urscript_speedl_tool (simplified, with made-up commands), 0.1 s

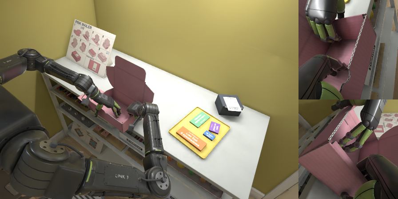R -23 717 644, 16 94 31, -76 -8 64, 11, tips 15 36 121, 21 60 123, 4 63 123, -12 65 122, -27 68 109. L -183 724 661, -8 100 -3, -99 -8 -12, 96, tips 16 9 123, 21 -104 125, 4 -113 124, -13 -107 122, -28 -103 103. Base. Camera 1565, 4 67 74, 100 -7 0

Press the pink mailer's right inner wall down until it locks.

right: speedl(in_tool([-0.001, -0.008, 0.001, -0.33, 0.00, 0.03]), a=5)
right: rq_move(255)
right: set_thumb([-0.001, 0.032, -0.017])
right: set_index([-0.003, -0.042, -0.012])
right: set_middle([0.000, -0.046, -0.009])
right: set_ring([0.000, -0.039, 0.000])
right: set_little([0.001, -0.048, 0.000])
left: speedl(in_tool([0.000, 0.000, 0.000, 0.00, 0.00, 0.00]), a=5)
left: rq_move(22)
left: set_thumb([0.000, 0.000, 0.000])
left: set_index([0.000, 0.000, 0.000])
left: set_middle([0.000, 0.023, 0.000])
left: set_ring([0.000, 0.000, 0.000])
left: set_little([0.000, 0.000, 0.000])
set_base([0.000, 0.000, 0.00])
